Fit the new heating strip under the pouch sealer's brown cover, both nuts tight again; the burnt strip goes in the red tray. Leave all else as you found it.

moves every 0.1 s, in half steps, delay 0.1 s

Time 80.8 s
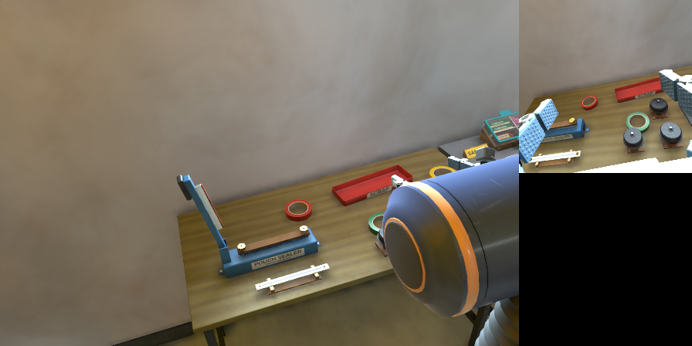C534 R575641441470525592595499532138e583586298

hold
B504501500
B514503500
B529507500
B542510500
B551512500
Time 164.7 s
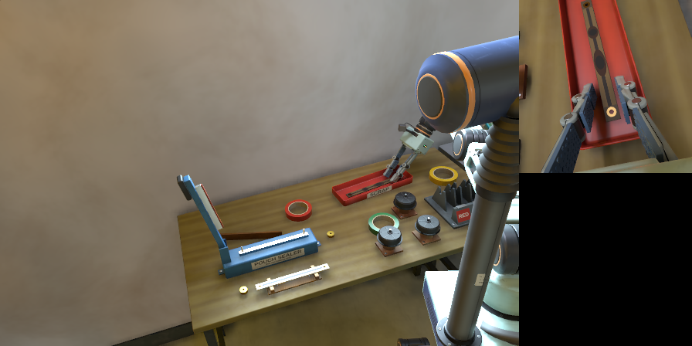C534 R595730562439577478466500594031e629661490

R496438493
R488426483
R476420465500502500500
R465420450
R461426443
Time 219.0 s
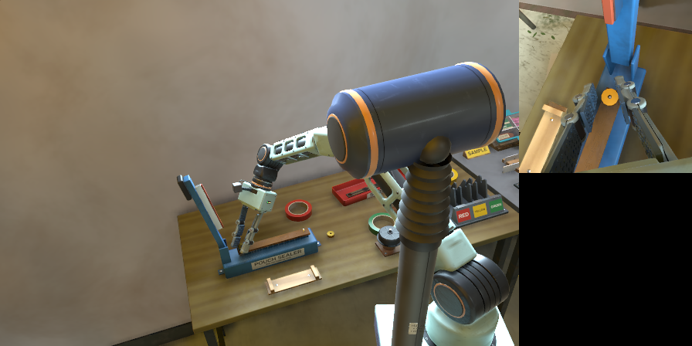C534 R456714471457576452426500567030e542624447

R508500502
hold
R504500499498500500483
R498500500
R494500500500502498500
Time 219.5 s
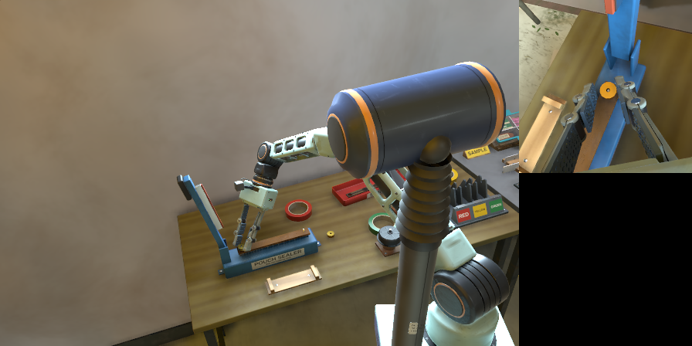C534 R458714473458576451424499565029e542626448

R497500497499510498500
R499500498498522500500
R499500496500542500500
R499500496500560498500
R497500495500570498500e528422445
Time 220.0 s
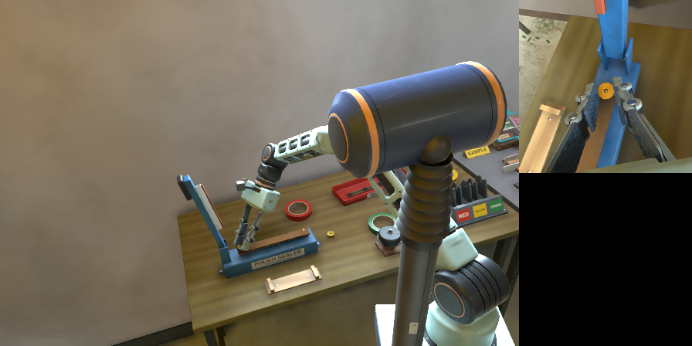C534 R457714473447576462440499580022e547615443

R497500495498572500500
R495498495498572500500
R495498495498574500500
R495498497498572500500
R495498497496564499500
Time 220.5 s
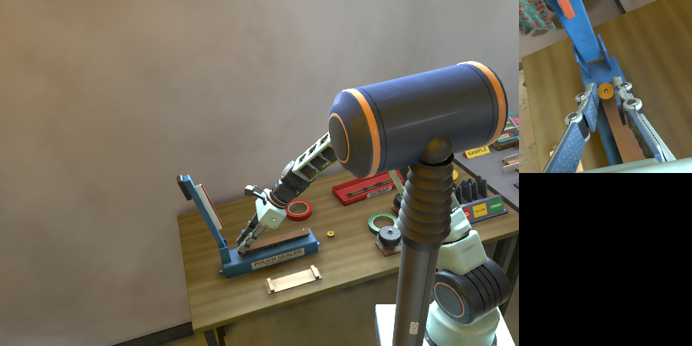C534 R457714471435576503504499600023e554600429

R497500497496548499500
R500500498498530500500
R502500499498514501500
hold
hold
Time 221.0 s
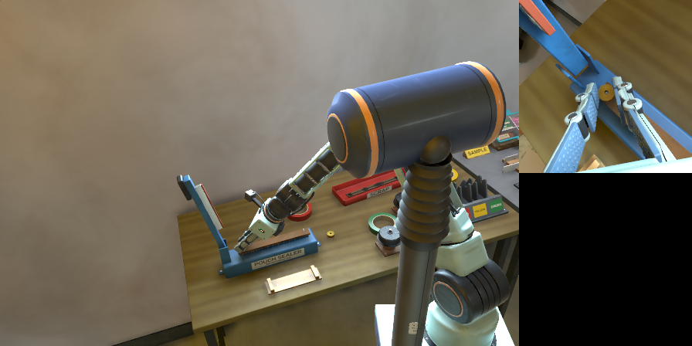C534 R457714471440576523535500594022e555599427

hold
R500500500500498500513
hold
hold
hold
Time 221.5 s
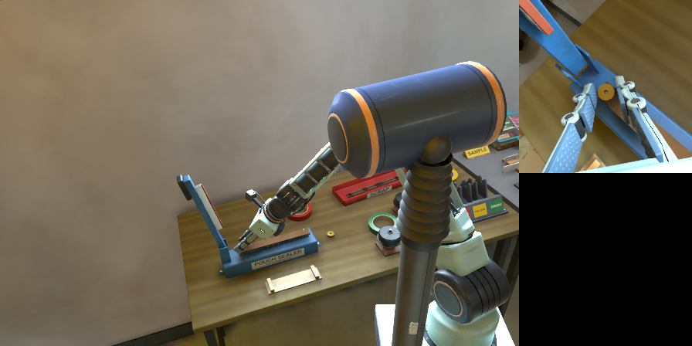C534 R457714471439576522535501594035e555599427

hold
hold
R502490499
R509474496
R527464500500498500500
R552468513500496500500
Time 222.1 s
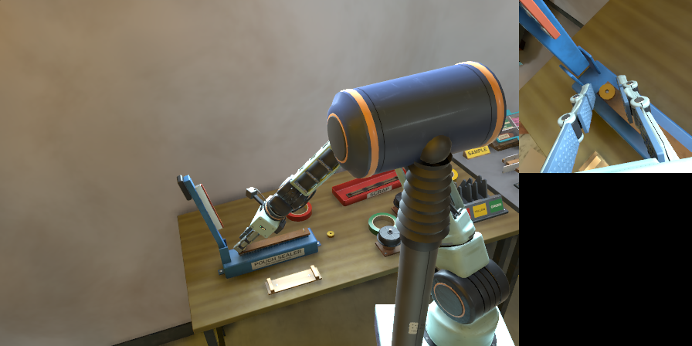C534 R458711470439576522535501594036e554596423

R576478525500494500500
R593490531500490500500
R599498535500488500500
R600500537500488500500e535494500
R598500537498488500500
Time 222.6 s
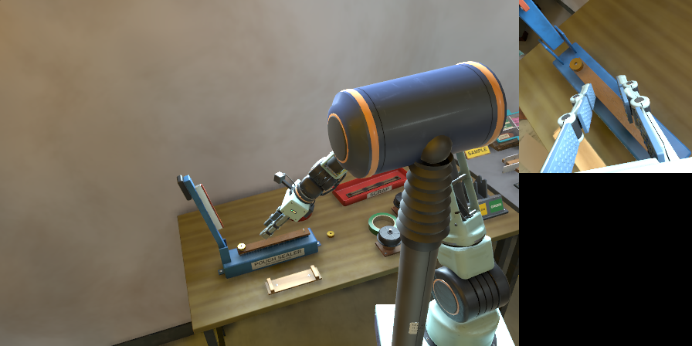C534 R481707478437576518527500596036e565591419

R598500537498488500500
R601500540500490500500
R600500537500490500500
R599510535500490498500
R593528531499490498500
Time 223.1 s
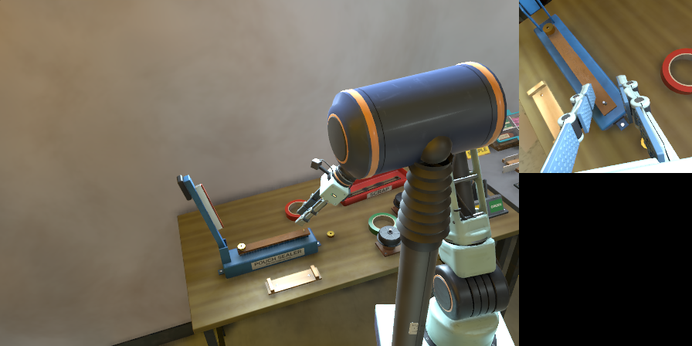C534 R511707489436576510516500599036e575592423

R587542530498490500500
R581554524500492500500
R564550518500494500500
R544538513
R523520508
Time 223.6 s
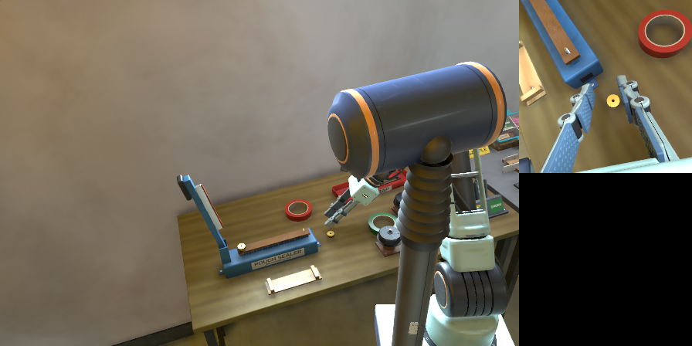C534 R529718495435576506509501600036e581598433

R510508500
R502502500
hold
hold
hold
R492516498
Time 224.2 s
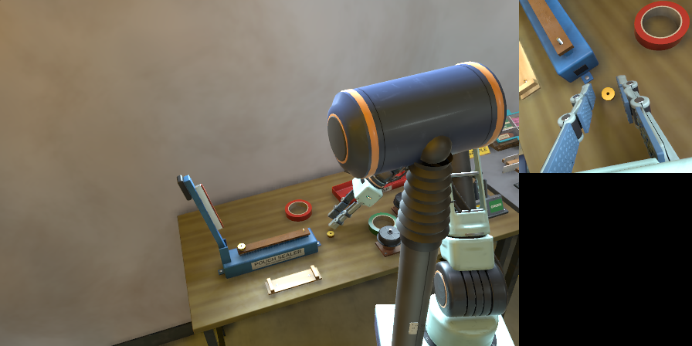C534 R531720496436576506510501600036e583600435

R486534497
R486544497500498500500
R494540499
R498534500
R500528500
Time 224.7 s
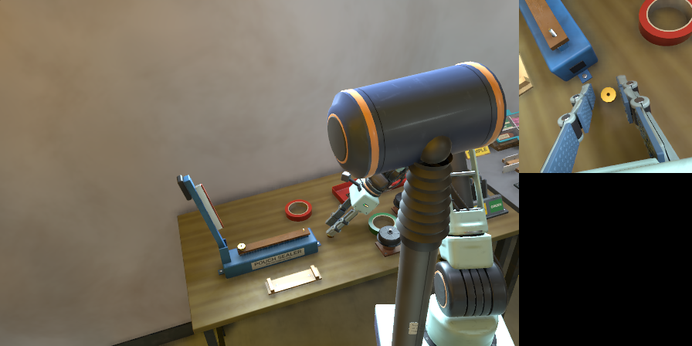C534 R529728495436576505508500600036e583604440

R500516500
R500506500
hold
hold
R500500500500500500477
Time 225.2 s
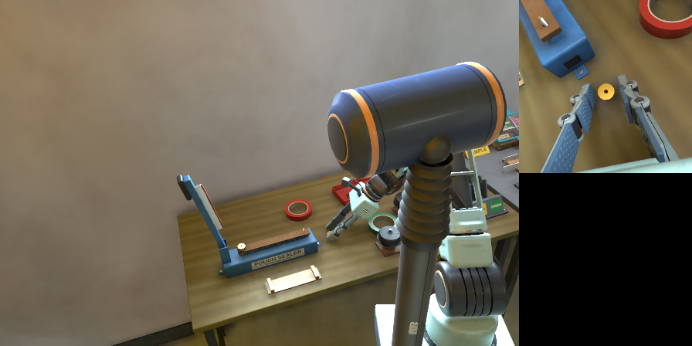C534 R529732495436576505509500600035e583606443

hold
hold
hold
hold
hold
